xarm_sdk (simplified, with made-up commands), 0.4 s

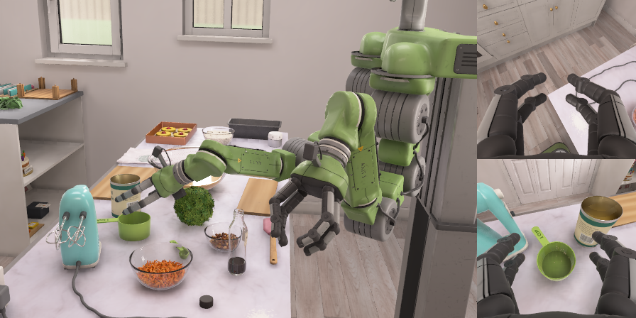R 705 136 1022, 82 -21 -53, -25 -97 0, 108, tips 19 -62 147, 18 62 147, -18 63 146, -18 -62 147. L 304 580 1154, 36 61 -71, 86 -50 0, 31, tips 18 24 147, 18 -23 147, -18 -24 147, -18 23 147. Base. Camera 328 1319 1519, 9 -95 -30, -99 -10 3
right.set_servo_cartesian([705.3, 136.0, 1021.9, -179.7, -57.7, -14.5])
right.set_gripper_position(730)
right.move_thumb(18.7, -62.5, 146.6)
right.move_index(18.4, 61.8, 146.8)
right.move_middle(-18.4, 62.6, 146.2)
right.move_ring(-18.4, -61.6, 146.5)
left.set_servo_cartesian([304.4, 579.8, 1153.8, 179.7, -45.0, 60.1])
left.set_gripper_position(209)
left.move_thumb(18.2, 23.7, 146.7)
left.move_index(18.4, -23.3, 146.9)
left.move_middle(-18.4, -23.5, 146.6)
left.move_ring(-18.4, 23.4, 146.7)
base.move(0.0, 0.0, 0.0)

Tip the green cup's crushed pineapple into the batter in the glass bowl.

right.set_servo_cartesian([675.9, 132.3, 1120.1, -179.8, -57.7, -14.5])
right.set_gripper_position(729)
right.move_thumb(18.7, -61.6, 146.6)
right.move_index(18.4, 62.1, 146.8)
right.move_middle(-18.4, 62.2, 146.3)
right.move_ring(-18.4, -62.4, 146.3)
left.set_servo_cartesian([304.5, 579.7, 1153.9, 179.7, -45.0, 60.0])
left.set_gripper_position(208)
left.move_thumb(18.2, 23.8, 146.7)
left.move_index(18.4, -22.9, 147.3)
left.move_middle(-18.4, -24.2, 146.7)
left.move_ring(-18.4, 23.7, 147.1)
base.move(0.1, 0.1, 0.0)
